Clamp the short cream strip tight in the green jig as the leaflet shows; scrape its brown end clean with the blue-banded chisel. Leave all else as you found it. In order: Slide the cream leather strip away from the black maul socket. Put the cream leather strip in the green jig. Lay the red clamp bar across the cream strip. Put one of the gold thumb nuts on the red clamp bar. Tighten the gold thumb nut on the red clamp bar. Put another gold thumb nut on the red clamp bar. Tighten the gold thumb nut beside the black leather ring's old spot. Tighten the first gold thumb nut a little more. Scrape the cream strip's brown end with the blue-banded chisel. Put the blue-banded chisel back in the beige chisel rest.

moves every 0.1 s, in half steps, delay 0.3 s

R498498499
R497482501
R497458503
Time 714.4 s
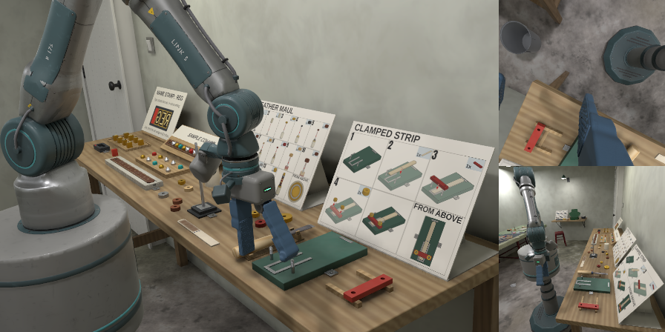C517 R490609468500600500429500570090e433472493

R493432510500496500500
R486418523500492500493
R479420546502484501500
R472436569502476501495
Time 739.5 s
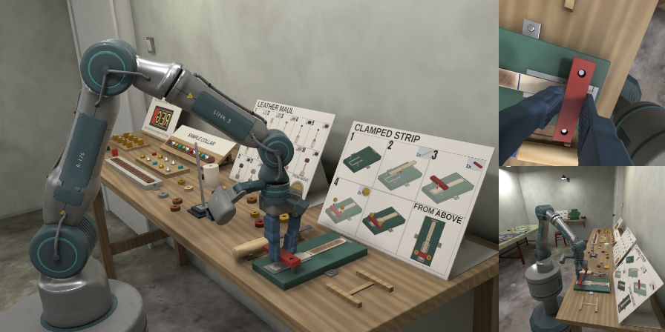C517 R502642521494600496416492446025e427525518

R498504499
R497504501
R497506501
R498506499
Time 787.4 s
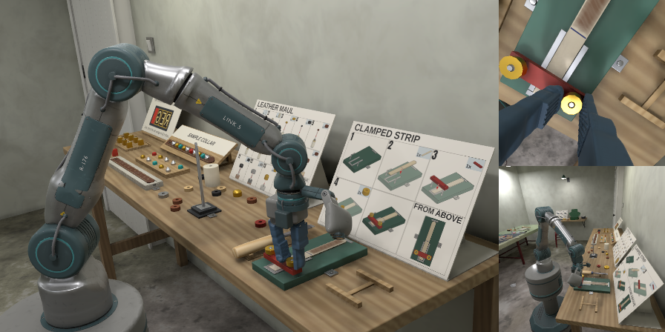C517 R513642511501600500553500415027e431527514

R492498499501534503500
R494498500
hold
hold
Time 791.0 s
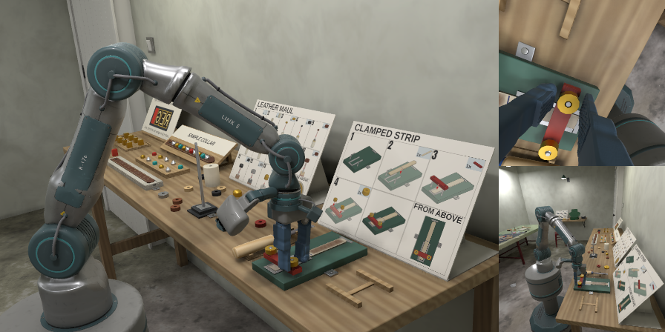C517 R508642511494600493437491423036e431527515

R505498504498458499500
R502498507
R499496502
hold
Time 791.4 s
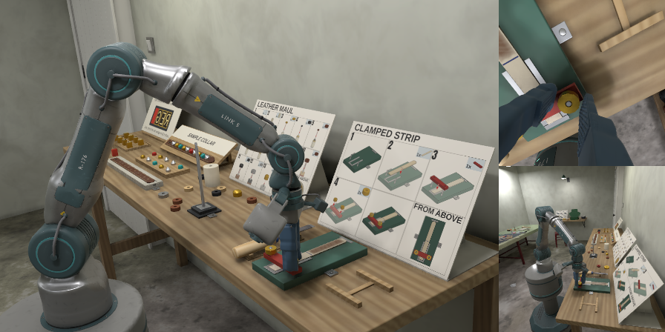C517 R510642510498600491486491401027e431526516

R498496499500500500500
hold
hold
hold
R496496501501524498500
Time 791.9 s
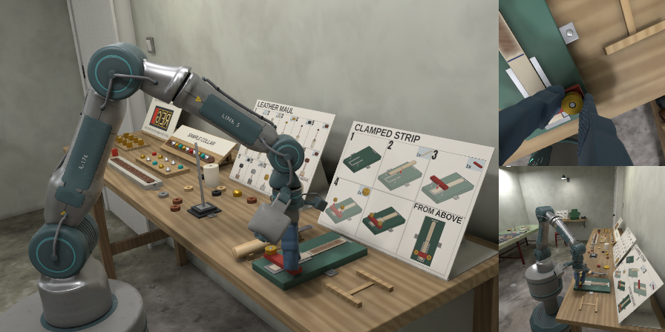C517 R510642511498600490487490401025e431527516

R493496502501552498500
R491496503500580500500
R488496505500600500500
R489496507500610500500
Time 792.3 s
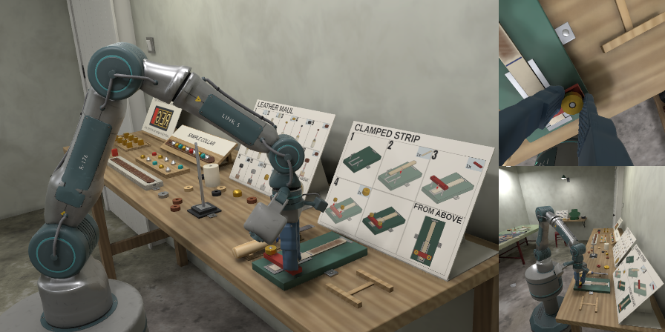C517 R510642511497600491469490405025e431527516

R491496508500612500500
R493496510500612500500
R494496511502612501500
R497496510502612501500
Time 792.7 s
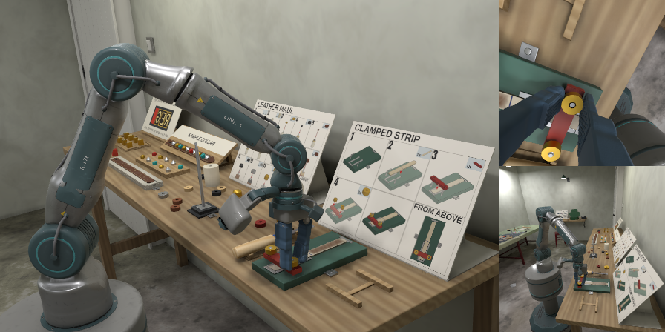C517 R508642513492600495411491454025e432527515

R499496510502612501500
R501496509502612501500
R502496507502614501500
R504496506502614501500
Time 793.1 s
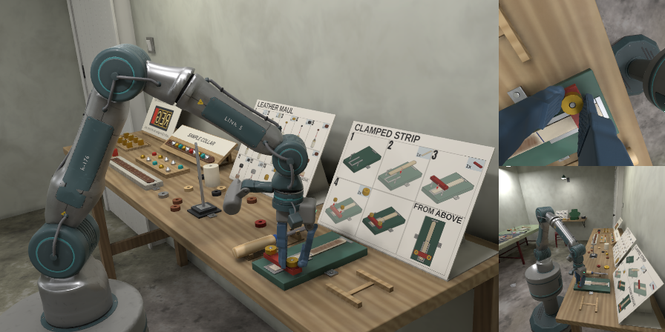C517 R508642516491600503407491535025e432527514

R505496504501612503500
R506496502502612501500
R506496500502612501500
R505496497502614501500
